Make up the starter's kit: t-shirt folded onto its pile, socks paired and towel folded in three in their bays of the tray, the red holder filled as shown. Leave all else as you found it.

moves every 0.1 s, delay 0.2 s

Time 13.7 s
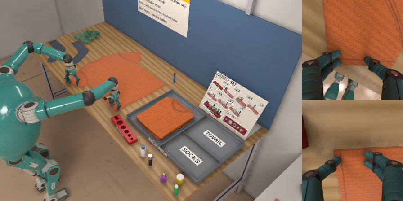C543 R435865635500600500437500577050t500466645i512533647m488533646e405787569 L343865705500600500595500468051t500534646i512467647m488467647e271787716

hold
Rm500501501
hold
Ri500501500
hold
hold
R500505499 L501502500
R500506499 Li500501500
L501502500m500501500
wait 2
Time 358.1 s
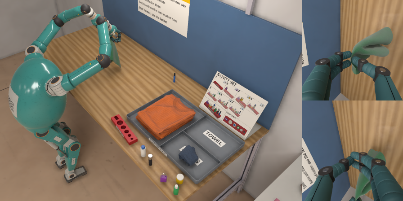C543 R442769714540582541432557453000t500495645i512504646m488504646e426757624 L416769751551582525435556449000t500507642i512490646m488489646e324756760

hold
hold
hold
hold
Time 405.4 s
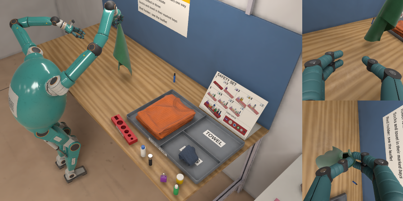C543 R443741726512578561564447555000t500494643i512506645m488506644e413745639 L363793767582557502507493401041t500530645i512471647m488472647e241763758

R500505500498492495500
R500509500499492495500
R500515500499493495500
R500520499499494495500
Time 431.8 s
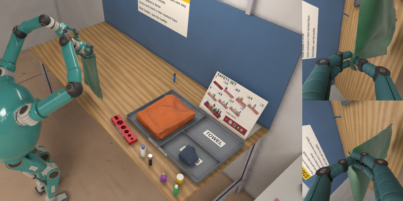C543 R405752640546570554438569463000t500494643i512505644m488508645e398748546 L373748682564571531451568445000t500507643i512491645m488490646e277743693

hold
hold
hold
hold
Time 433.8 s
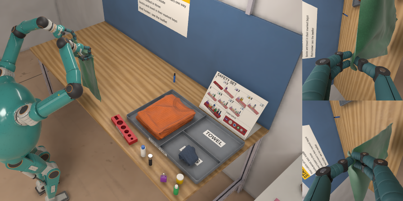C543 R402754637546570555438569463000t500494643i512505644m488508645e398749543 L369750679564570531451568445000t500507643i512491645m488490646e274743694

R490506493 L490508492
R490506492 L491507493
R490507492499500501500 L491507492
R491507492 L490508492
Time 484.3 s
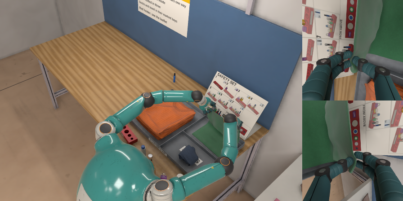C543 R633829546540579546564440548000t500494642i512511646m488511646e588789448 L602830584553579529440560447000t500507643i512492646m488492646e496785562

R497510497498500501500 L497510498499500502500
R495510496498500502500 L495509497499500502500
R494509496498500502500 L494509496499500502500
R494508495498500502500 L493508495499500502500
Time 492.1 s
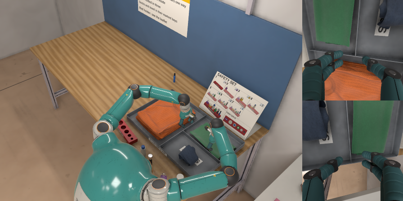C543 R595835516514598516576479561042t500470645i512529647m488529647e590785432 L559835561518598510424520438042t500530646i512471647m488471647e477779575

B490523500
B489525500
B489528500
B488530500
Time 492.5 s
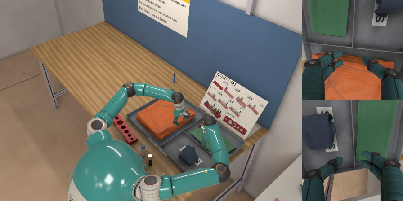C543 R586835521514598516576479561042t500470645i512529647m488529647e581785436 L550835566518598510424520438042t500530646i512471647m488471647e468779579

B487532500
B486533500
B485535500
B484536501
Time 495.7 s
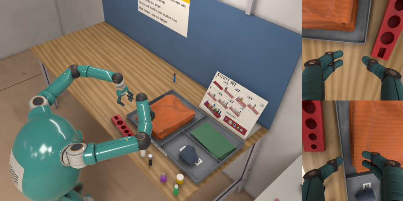C543 R495835568514598516576479561042t500470645i512529647m488529647e489785484 L459835613518598510424520438042t500530646i512471647m488471647e376779627

R503497488499509501500 L494498507499499501500
R504496485499512502500 L492498509
R506496483499513503500 L491498510
R505496482499514503500 L490498510500500501500
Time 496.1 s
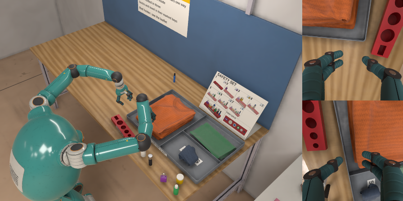C543 R496834564514598514583481553042t500470645i512529647m488529647e490784482 L457835615517598509424519437042t500530646i512471647m488471647e375779628

R505496481499514503500 L490498511499499502500
R506496481499514503500 L490498511
R506497482499514503500 L491498511499499501500
R505497482499514502500 L491498510
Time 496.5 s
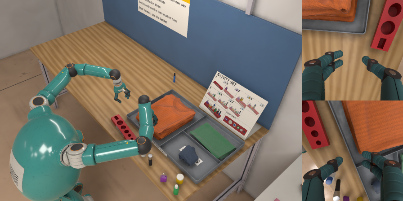C543 R499832556512599510593485534042t500470645i512529647m488529647e490783476 L453834620515598509425517437042t500530646i512471647m488471647e371779630

R505497481499514502500 L490498511500499501500
R505498481499514503500 L490498510500500502500
R505498482499515503500 L491498510499500502500
R506498481499515503500 L491498511499499501500
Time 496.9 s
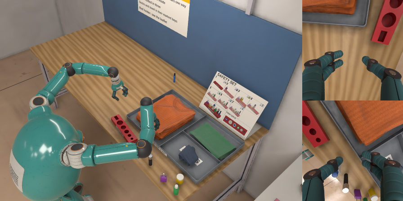C543 R501831547510599507598489513042t500470645i512529647m488529647e491782470 L449833625514599508425516436042t500530646i512471647m488471647e367778632

R505498481499514503500 L491498511499499501500
R505499482499514503500 L490498511
R506499482499514503500 L490498511499499501500
R506499481499514503500 L490498510
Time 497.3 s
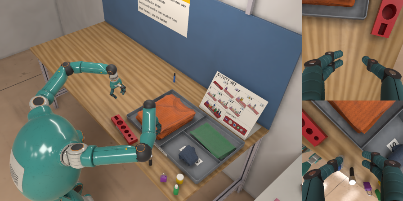C543 R503830539507600504599493491042t500470645i512529647m488529647e490781463 L445832629512599507425514435042t500530646i512471647m488471647e363778633

R506499481499514502500 L491497511500499501500
R505499481499514502500 L491498511
R505499481499514503500 L490498511499499502500
R505499481499514503500 L490498510
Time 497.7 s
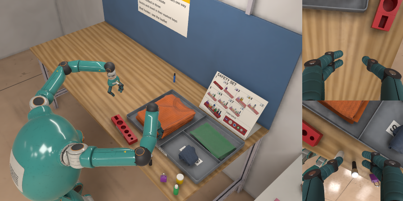C543 R506830531504600502595497470042t500470645i512529647m488529647e490780457 L440831634511599506426512434042t500530646i512471647m488471647e359778634

R505500481499514502500 L491498510
R505500481499514502500 L490498511499500501500
R506500480499514501500 L490498511499499502500
R506500480500514500500 L491498510
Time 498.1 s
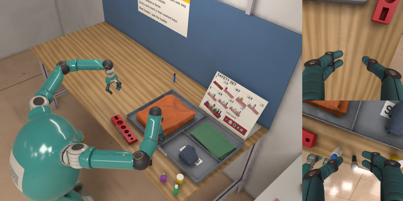C543 R508829522500600500587500450042t500470645i512529647m488529647e488780451 L436830639509599505426510433042t500530646i512471647m488471647e356777635

R506500479500515500500 L491498510500499501500
R506501478500515500500 L490498511499499501500
R506501478500514500500 L490498511
R506501477499514500500 L491498511499500501500
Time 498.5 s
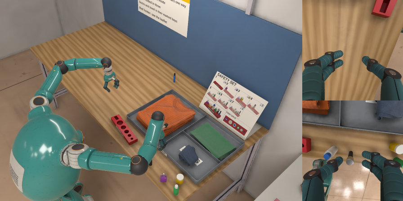C543 R510829513500600500573500432042t500470645i512529647m488529647e486778443 L432829643507600505427508432042t500530646i512471647m488471647e353777636

R506501477499514500500 L491497511
R506502477500514500500 L491498510500499501500
R506502478500515500500 L490498510500499502500
R506502478500515500500 L490498511499499502500
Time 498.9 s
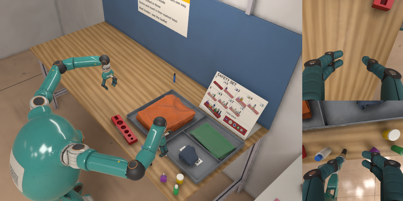C543 R513830503500600500557500418042t500470645i512529647m488529647e483777435 L428828648506600503427506432042t500530646i512471647m488471647e350777637

R506503479500514500500 L491498511e496495500
R505503480500514500500 L491498511
R505504480499514500500 L490497510499499501500
R505504481499514500500 L490498510
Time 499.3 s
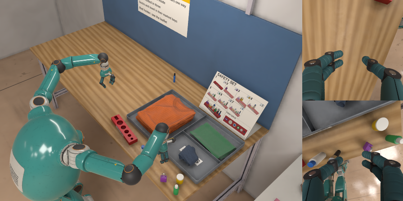C543 R515831493500600500537500407042t500470645i512529647m488529647e479775428 L423828653504600502428504431042t500530646i512471647m488471647e348776637

R505504483500515500500 L491498511500499501500
R504504485500515500500 L491498511500499502500
R503505486500514500500 L490498511
R503507488500514500500 L490498510499500501500
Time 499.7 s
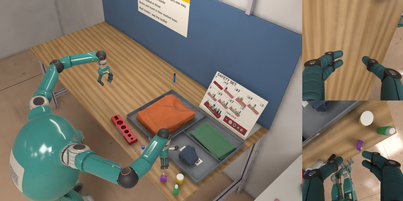C543 R518833485500600500515500401042t500470645i512529647m488529647e476774424 L419827658502600502429503430042t500530646i512471647m488471647e346776637

R502510490500513500500 L491498510
R501513493500512500500 L492498509499499501500
R500515495500509500500 L494499507
R501515497500506500500 L496499504
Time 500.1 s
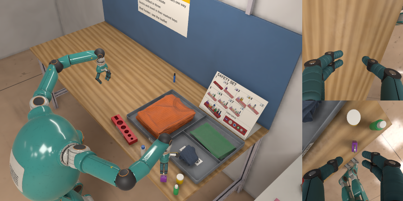C543 R519837480500600500495500400042t500470645i512529647m488529647e473773421 L415826662501600500429501429042t500530646i512471647m488471647e344776637

R500509498 L498500502
R500503500500501500500
hold
R500500500
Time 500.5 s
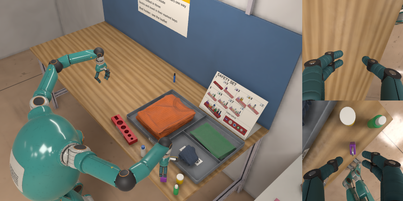C543 R519842479500600500487500401042t500470645i512529647m488529647e473774420 L414825664500600500430500429042t500530646i512471647m488471647e344776637

R500500500t500501500
R500504500
R501509500m500499500
R501514499500501500500t500504499i500497499m500497499
R501517499t500503500i500497500m500497500
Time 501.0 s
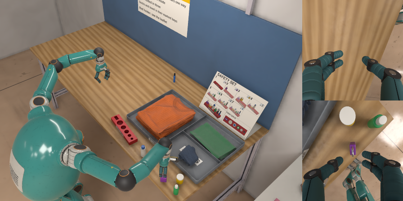C543 R519843479500600500487500401041t500470645i512529647m488529647e473774420 L414825664500600500430500429042t500530646i512471647m488471647e344776637

R500519500500501500500t500504499i500497499m500497499
R500520500t500502500i500498500m500497500
R500520500t500502500m500498500
R500517500t500505499i500496499m500496499
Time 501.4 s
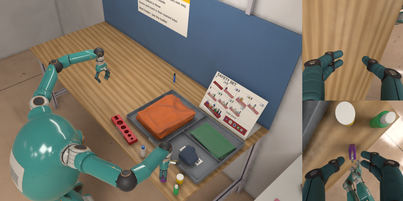C543 R519851479500600500485500401035t500474645i512526646m488526646e474776421 L414825664500600500430500429042t500530646i512471647m488471647e344776637

R500513500t500500501i500500501m500500501e502500503
R500509500t500504499i500497499m500497499
Rt500499501i500499501m500500501
Rt500503500i500498500m500498500
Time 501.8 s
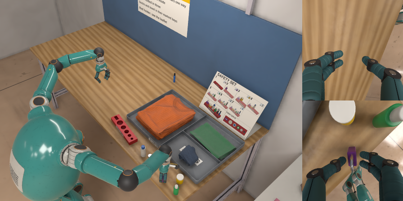C543 R519858479500600500485500401030t500476645i512524646m488523646e476777422 L414825664500600500430500429042t500530646i512471647m488471647e344775637

Rt500498501i500500501m500501501
R500500500t500500501m500499500
Rt500504499i500497499m500497499
Rt500502500i500497500m500497500
Rt500504499i500497499m500497499
Rt500502500i500498500m500498500
Rt500504500i500496500m500496500
hold
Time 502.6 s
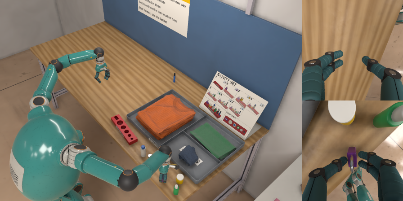C543 R519858479500600500485500401023t500480645i512520646m488520646e476777422 L414825664500600500430500429042t500530646i512471647m488471647e344775637

Rt500504501i500496501m500496501
Rt500499500i500496500m500501500
Rt500501500i500499500m500499500
Rt500506497i500497498m500496498
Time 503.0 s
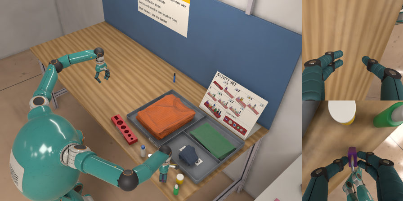C543 R519858479500600500485500401018t500482646i512517647m488517647e476777422 L414825664500600500430500429042t500530646i512471647m488471647e344775637

Rt500512495i500494497m500492497
Rt500514494i500491496m500490496
Ri500491497
Rt500512496
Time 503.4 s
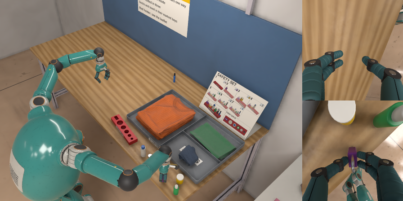C543 R519858479500600500485500401016t500484645i512516646m488517646e476777422 L414826664500600500430500429042t500530646i512471647m488471647e344775637

Rm500491497
hold
hold
R500490500500501500500
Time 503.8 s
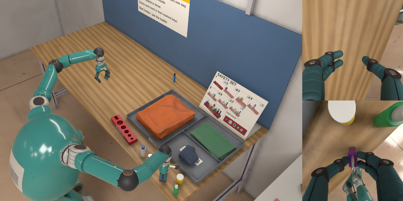C543 R519858479500600500485500401015t500484645i512516646m488516646e476777422 L414825664500600500430500429042t500530646i512471647m488471647e344775637

R500480501
R500471502500502500500
R499466504500503500500
R498463511500506500500
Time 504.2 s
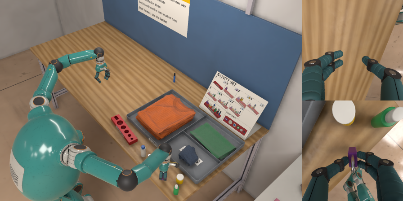C543 R519853479500600500484500401015t500484645i512516646m488516646e475776422 L414825664500600500430500429042t500530646i512471647m488471647e344775637

R496465518499509501500
R492469528500510501500
R488474536500510500500
R485482538500510500500
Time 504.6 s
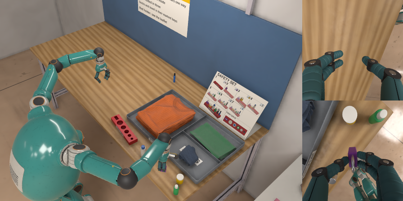C543 R518837485500600500473500404015t500484645i512516646m488516646e475774423 L414825664500600500430500429042t500530646i512471647m488471647e344775637

R483490537500510500500
R481496535500510501500e512501524
R479499535500509501500
R478500536500509500500
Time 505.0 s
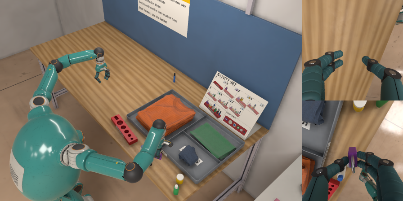C543 R511830501500600500459500409015t500484645i512516646m488516646e481775431 L414825664500600500430500429042t500530646i512471647m488471647e344775637

R477501536500509500500
R477500537500509501500
R476500537500509501500
R475500537500509500500
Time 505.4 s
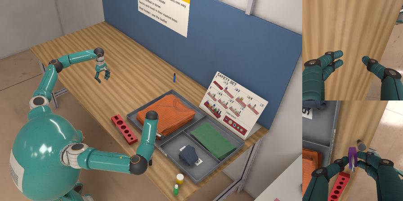C543 R501830517500600500446500416015t500484645i512516646m488516646e486777442 L414825664500600500430500429042t500530646i512471647m488471647e344775637

R475500537500509500500e506499534
R475500537500509500500
R475500536500509501500
R475500535500508501500
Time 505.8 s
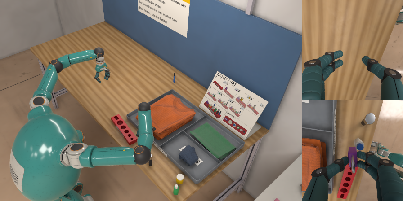C543 R490830534500600500435500424015t500484645i512516646m488516646e489778457 L414826664500600500430500429042t500530646i512471647m488471647e344776637

R475501535500506500500
R475501535500505500500 L500500500
R474501536501504500500
R473502536501504500500
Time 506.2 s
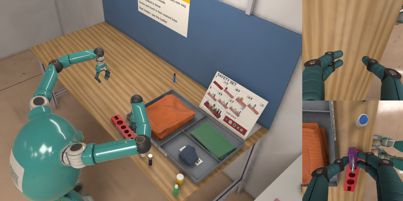C543 R479830550500600499427500431015t500484645i512516646m488516646e490778474 L414825664500600500430500429042t500530646i512471647m488471647e344776637

R473504536500505500500
R474504536500505500500
R474505536500504500500
R474505535500504500500
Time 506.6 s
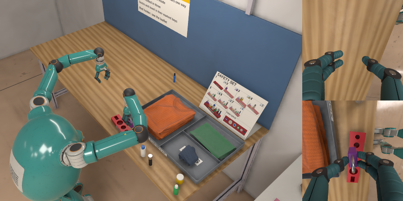C543 R467832566500600500422500437015t500484645i512516646m488516646e487780491 L414825664500600500430500429042t500530646i512471647m488471647e344776637

R474506534501505500500
R475507533501505500500
R476508533500504500500
R477509531500504500500
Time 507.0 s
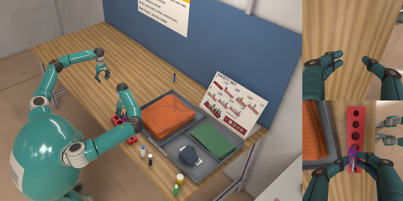C543 R456834581500600500418500442015t500484645i512516646m488516646e480781508 L414825664500600500430500429042t500530646i512471647m488471647e344776637

R478510529501504500500
R480514526501503500500
R483518522
R488517515
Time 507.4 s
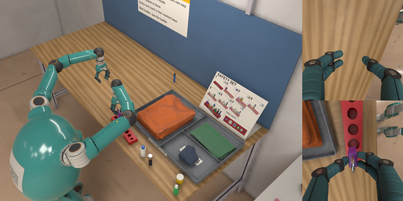C543 R446838595500600500415500447015t500484645i512516646m488516646e470783522 L414825664500600500430500429042t500530646i512471647m488471647e344776637

R493513510
R496507505
hold
hold
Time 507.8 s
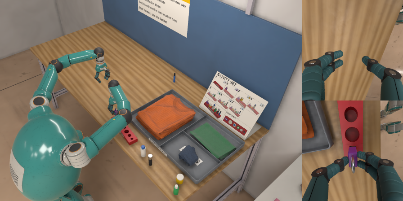C543 R441845601500600500415500448015t500484645i512516646m488516646e464787529 L414825664500600500430500429042t500530646i512471647m488471647e344776637

hold
R500501500
R500503500
R499506501
R499507501
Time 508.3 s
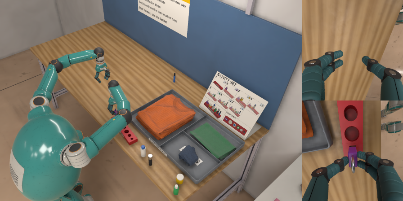C543 R441845601500600500415500448015t500484645i512516646m488516646e463787529 L414825664500600500430500429042t500530646i512471647m488471647e344776637

R499507501
R499506501
R499505501
R500503500
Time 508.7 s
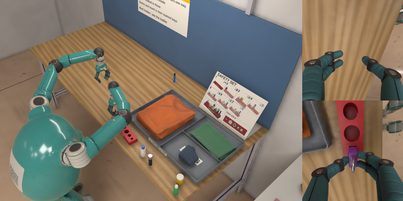C543 R441848602500600500415500448015t500484645i512516646m488516646e463789530 L414825664500600500430500429042t500530646i512471647m488471647e344776637

hold
R500500500
hold
R500500500
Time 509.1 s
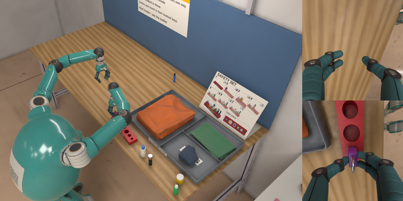C543 R441850602500600500415500448015t500484645i512516646m488516646e463790530 L414825664500600500430500429042t500530646i512471647m488471647e344776637

hold
R500501500
R499501501
R499502501
R500502500
R500503500
R500504500
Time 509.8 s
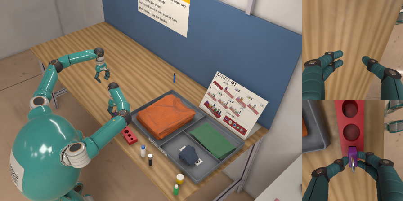C543 R440851602500600500415500448015t500484645i512516646m488516646e462790530 L414825664500600500430500429042t500530646i512471647m488471647e344776637

R500506500
R500507500
R500509500
R500511500i500490497
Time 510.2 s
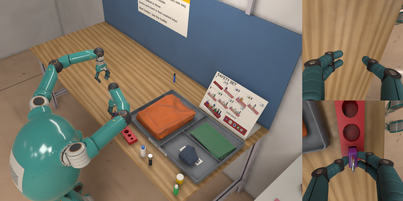C543 R440851602500600501415500448015t500484645i512516646m488516646e463791530 L414825664500600500430500429042t500530646i512471647m488471647e344776637

R499512500499500500500
R499511501
R498508502
R498508501
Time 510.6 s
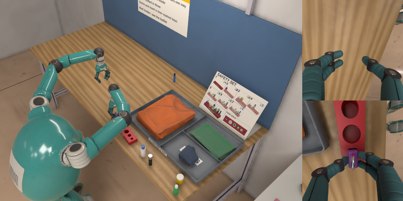C543 R441854601500600500415500448015t500484645i512516646m488516646e463792530 L414826664500600500430500429042t500530646i512471647m488471647e344776637

R498508502
R498508503
hold
hold
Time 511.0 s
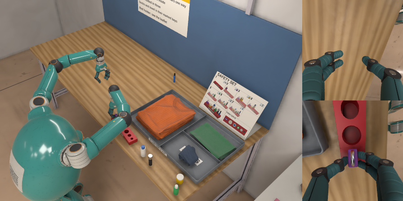C543 R441855601500600500415500448015t500485645i512517646m488516646e463793530 L414825664500600500430500429042t500530646i512471647m488471647e344776637

hold
R499502502
R500499500
R500497501
R500496501
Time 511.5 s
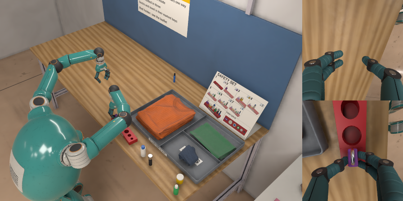C543 R441855601500600500415500448015t500485645i512517646m488517646e463793530 L414825664500600500430500429042t500530646i512471647m488471647e344776637

R500495501499500499500
R500495501497500498500
R499496502495500497500
R498496502494500496500
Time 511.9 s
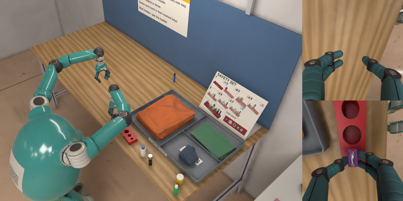C543 R441854601500600499415500448015t500484645i512516646m488517646e463792530 L414825664500600500430500429042t500530646i512471647m488471647e344776637

R498494502493500496500
R499494502493500496500
R499495502494500495500i500489496m500491498
R498495502495500496500
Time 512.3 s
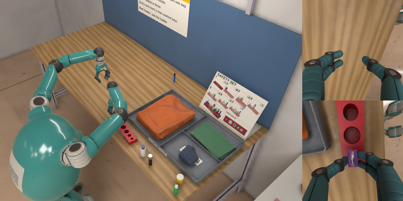C543 R441852602505599490415500448015t500484645i512516646m488517646e456790535 L414825664500600500430500429042t500530646i512471647m488471647e344776637

R498496501496500497500
R499497500497500498500
R500498500498500499500
hold
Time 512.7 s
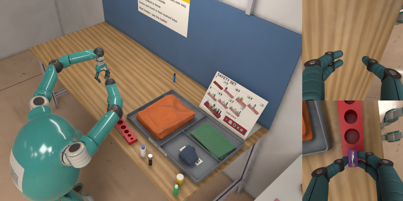C543 R440849602511598482414500448015t500484645i512516646m488517647e449789539 L414825664500600500430500429042t500530646i512471647m488471647e344776637

hold
L500499500
R500499500
Re503500501 L500498500e500503501
